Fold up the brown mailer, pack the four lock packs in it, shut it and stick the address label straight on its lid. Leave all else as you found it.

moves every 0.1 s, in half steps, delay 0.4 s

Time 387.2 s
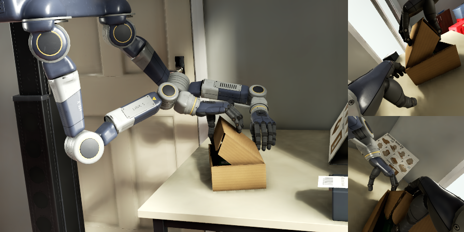C512 R542592605548588498588452497071t516478617i522564627m503564626r486562622l469571612e432585565 L564613620488590459496541591073t515497625i522410626m504409625r487409621l473409608e500567683

R498514500502498514500i499486496r501496499l501496498
R498518500501498518500r501493498
R496524501501500520500r501492497
R494528501501500520500
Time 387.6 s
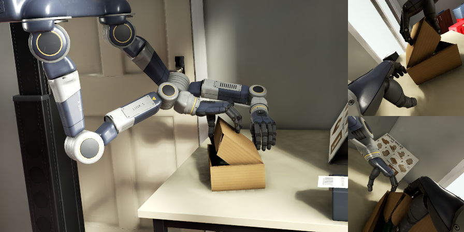C512 R542592605548588498588452497068t515477617i522560626m504561626r486560621l472565611e432585565 L564613620488590459496541591073t515497625i521409625m504409625r487409621l473409608e500567683

R494530501501500520500t497505502r501494498
R498518500502500516500t498505502i499492497m500492497r501496499
R496512497502500512500i499494498
R496510497500500510500i499492497
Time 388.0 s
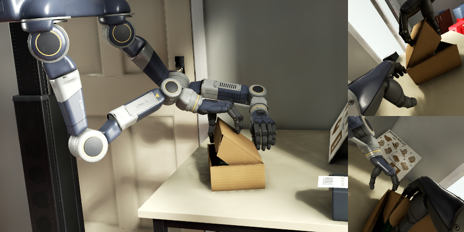C512 R542593605541591498591459497069t516476617i522559626m504560625r487557621l473562609e435585565 L564613620488590459496541591073t515497625i521409625m504409625r487409621l473409608e500567683

R498508498i499490496
Ri499489496
Rm501492497
Ri499488495m501492496
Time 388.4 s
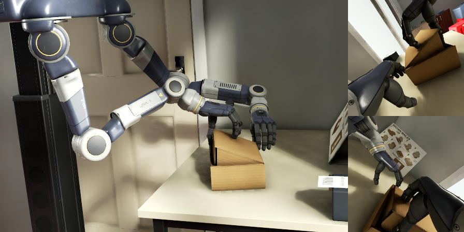C512 R541596605533594499594467497062t515477617i522554625m504556624r488551618l473562609e437584566 L564613620488590459496541591073t515497625i521409625m504409625r487409621l473409608e500567683

hold
Li500501500
R494514499500500510500
R492518499500500514500 Li501501500
R492516499500500516500m500496498 L502498498
R492514501502500516500i499494497 L504498499
R490512500500498514500i500499500e511496510 L506496501
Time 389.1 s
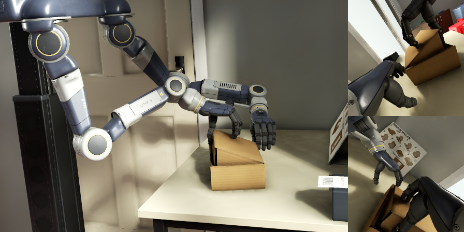C512 R541596605532595499595468497061t515477617i523553625m504553623r488551618l473562609e438584566 L564613620488590459496541591073t515497625i521409625m504409625r487409621l473409608e500567683

R490512498500498514500t500502501i500502502 L509492505
R492512499500500512500t500502501i499496498 L511490508
R492512499500500510500t500501500 L509492507
R492512499501500508500 L503494505i499500500
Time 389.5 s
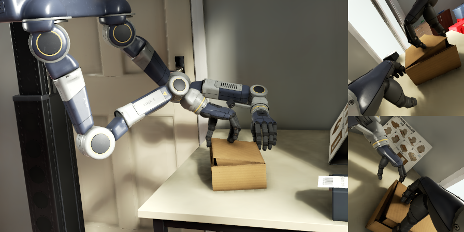C512 R540599605522598500598478497051t514479618i521544621m505547620r488551618l473562609e441583567 L565613620488590459496541591073t515497625i521410625m504409625r487409621l473409608e501566683

R494512499
R496508499500500502500
R496506499
hold
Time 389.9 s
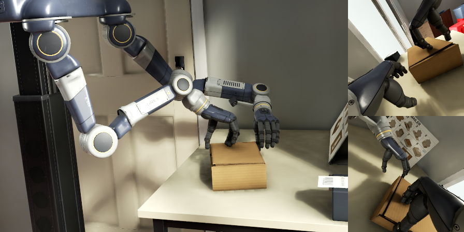C512 R538602606513599500599487497047t514482619i521542620m505547620r488551618l473562609e442583568 L568612622488590459496541591073t515497625i522410625m504409625r487409621l473409608e503564682

hold
hold
R492474499t502504503i501529506m499523505r499520503l500510500 L498462498t500493500i500509500m500508500r500509500l500509501
R486444498t502508505 L496428497502498500500t500489500i500513500m500512500r500512500l500512501
R489426494500500498500m500520504 L484422498509498497500i500513500m500512500r500512500l500512500e489496531
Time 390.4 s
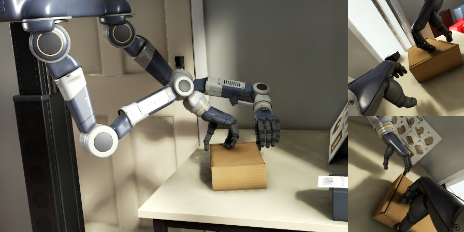C512 R537604605510599500599490497046t513482619i520540619m505547620r488551618l473562609e442583568 L568611622488590459496541591073t515497625i521410625m504409625r487409621l473409608e503564683

R498426484499502496500t500510503i499509501 L471430493517496497500t500490500i500511500m500512500r500511500l499508499
R516450448498506488500t500510501 L455440487529494494500t500491500i500505500m500505500r500505500l500503500
R532480412497508479500 L440452483540492490500t500497500i500501500r500505500l500502500
R537494390496510475500t500512500 L432456479544490489500t500491498i500506499m500503499r500502500l500501500
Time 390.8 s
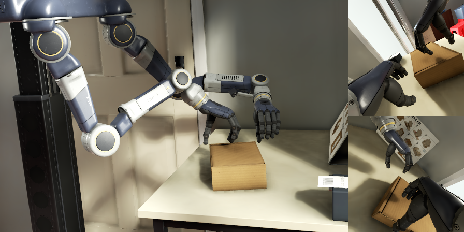C512 R536596605510599500599490497064t515486622i521565625m504566624r487568621l473571609e443582568 L568602622488591460495539592056t515490625i521419625m504418625r487418622l473419610e502564685

R539496389496510475500t500512500 L434458480542488490500t500498500i500501500m500502500
R539498391496510475500t500513500 L459474488527492494500t501487497i500506499m500504499
R539498393496512475500t500514500 L486490496t500501500i500499500m500499500
R541498393496512475500t500515500 Li500498500m500499500
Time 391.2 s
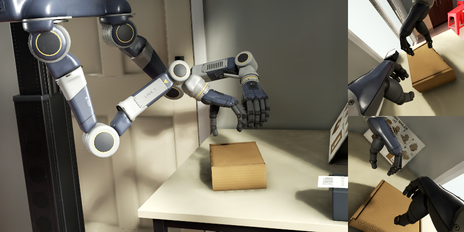C512 R541587591521598497597479493057t515498624i521569625m504570625r487570621l473572609e444582567 L557590620496599484492516598041t515482625i521426625m504425625r488426622l473424609e498565692

R541500393494510475500t500506500i500498500m500499500 Lm500499501
R539498391494510473500t501517497i500491498m500495499
R537496390496512473500t500502500i501500500m499500500
R539496393496512473500t501517497i500495499m500497499
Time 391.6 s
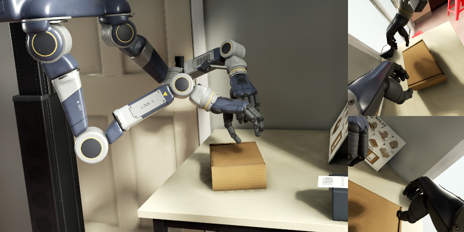C512 R551587567539592492591460486041t515514624i521569625m504570625r487571621l473572609e438584562 L551586619500600500487500599030t516474623i521430625m504428625r488427622l472425609e498563694

R540500395496510475500t499497501i500506501m500503501
R537508403495508477500
R532520414495508479500
R518554446498506486500
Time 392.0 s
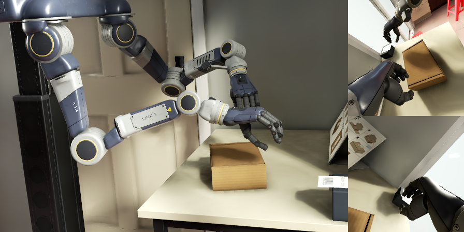C512 R561586542555582484580443481026t516526623i521565625m504568625r487571621l473572609e438584560 L551586619500600500488500599036t515478624i521427625m504427626r488427622l472425609e498563694

R505578479
R499554496
R498516500498500498500
hold
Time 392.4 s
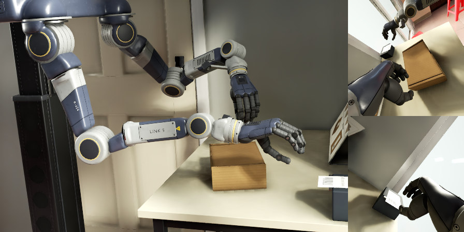C512 R570590522566572478569431478030t515524624i521570625m504570625r487571621l473572609e442582556 L551586619500600500488500599036t515478624i521427625m504427626r488427622l472425609e498563694

hold
R513510496500502500500
R530522492
R533520493
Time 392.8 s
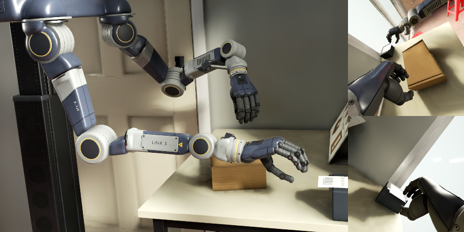C512 R570599520567571478567429478031t515524624i521570625m504570625r487571621l473572609e443582557 L551586619500600500488500599036t515478624i521427625m504427626r488427622l472425609e498563694

R530512492
R528504492
R526498490
R526498490
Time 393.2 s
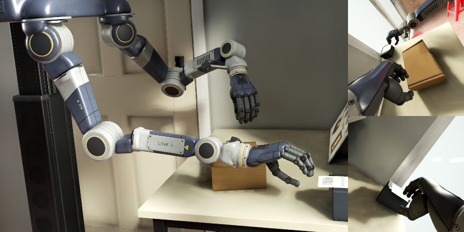C512 R575602520567571477567429478031t515524624i521570625m504570625r487571621l473572609e447581559 L551586619500600500488500599036t515478624i521427625m504427626r488427622l472425609e498563694

R524500490
R513498494
hold
hold
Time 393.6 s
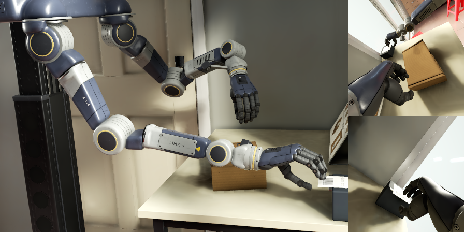C512 R581604518567571477567429478031t515524624i521570625m504570625r487571621l473572609e455577558 L551586619500600500488500599036t515478624i521427625m504427626r488427622l472425609e498563694

hold
hold
Rt500505500i500496500m500495500r500495500l500495500
hold
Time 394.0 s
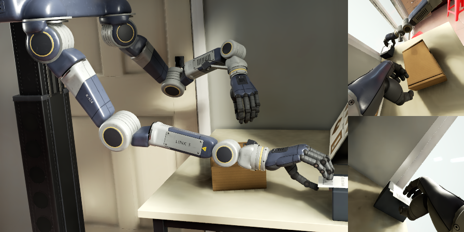C512 R584604517567571477567429478031t515524624i521570625m504570625r487571621l473572609e459574557 L551586619500600500488500599036t515478624i521427625m504427626r488427622l472425609e498563694

R498498500i500496500m500495500r500495500l500495500
Rt500504500i500495500m500494500r500495500l500495500
Rt500503500m500495500r500495500l500495500
Rt500503500i500495500m500494500r500495500l500496500
Rt500503500i500495500m500494500r500495500l500496500
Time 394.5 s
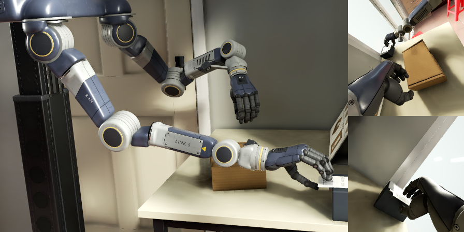C512 R584604517567571477567429478025t515527624i521567625m504567626r487567621l473569609e459574557 L551586619500600500488500599036t515478624i521427625m504427626r488427622l472425609e498563694

Rt500504500i500495500m500494500r500495500l500496500
Rt500504500i500495500m500494500r500495500l500496500
Rt500504500i500495500m500499499r500495500l500496500
Rt500499500i500495500r500495500l500496500
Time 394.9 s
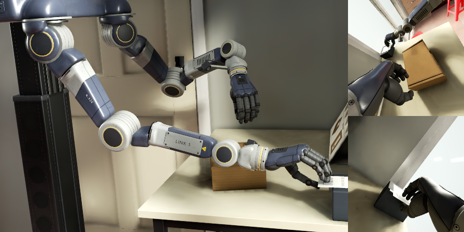C512 R584604517567571477567429478015t515531624i521562625m504560626r487561621l473563609e459574557 L551586619500600500488500599036t515478624i521427625m504427626r488427622l472425609e498563694

Ri500495500r500496500l500496500
R498500500t500504499i500499499m500497499r500496500l500494500
Rt501509498i500497498m500497500
Rt501510498
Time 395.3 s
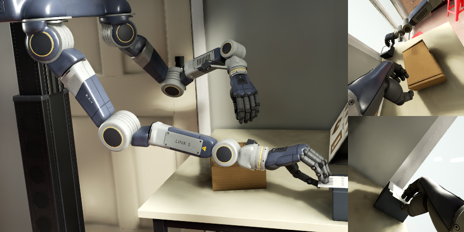C512 R584603517567570477567429478007t515533625i521556626m504556626r487555622l473558609e459574557 L551586619500600500488500599036t515478624i521427625m504427626r488427622l472425609e498563694

Rm500497499r501498499
L498500500
hold
hold
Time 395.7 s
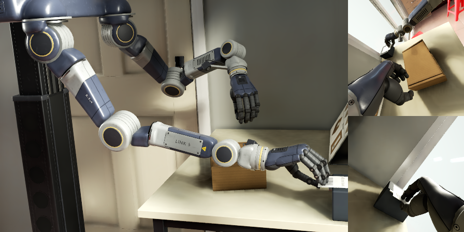C512 R584603517567570477567429478006t515533625i521554625m504555625r487551622l472552609e459574557 L551586619500600500488500599036t515478624i521427625m504427626r488427622l472425609e498563694

Rt501508497i500498499
Rt501509497i500497499
Rt501511497i500496499m500496499
hold
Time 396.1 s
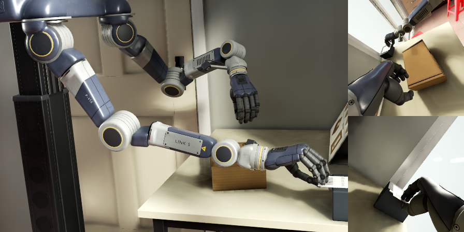C512 R584603517567570477567429478004t515535624i521553625m504555625r488551622l473551609e459574557 L550586619500600500488500599036t515478624i521427625m504427626r488427622l472425609e498563694

hold
hold
Rm501495498
hold
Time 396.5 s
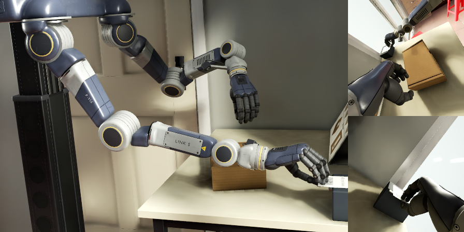C512 R584603517567570477567429478003t515536624i521553625m504555625r488551622l473551609e459574557 L550586619500600500488500599036t515478624i521427625m504427626r488427622l472425609e498563694

hold
R502490498 L497498481
R505474497 L497498467e516492488
R507462497502500500500t501510497i499495498l500499500 L498500475e513492494
R507458497i499494498r500498499 L497500491
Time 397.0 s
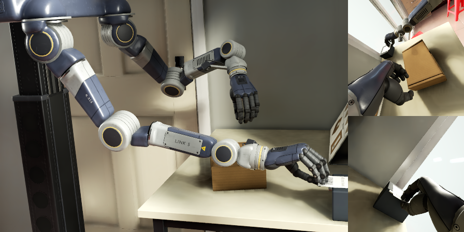C512 R584603517567570477567429478003t515536624i521553625m504555626r488551622l473551609e459574557 L550586619500600500488500599036t515478624i521427625m504427626r488427622l472425609e498563694

R506452499m500497499r500499500
R505448497l500499500
R503444496
R500440500i500494498r500499500
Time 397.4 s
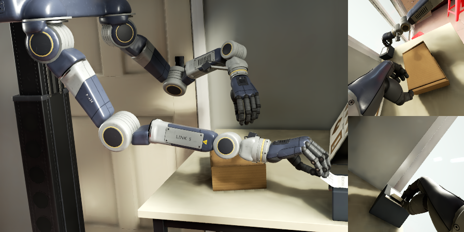C512 R586598516567571477567429477000t515540623i521552625m505552625r488550621l473551609e459574556 L550586614500600500488500599036t515478624i521427625m504427626r488427622l472425609e500562692

R491434505
R480434513
R467450531500498498500
R458470550498494498500
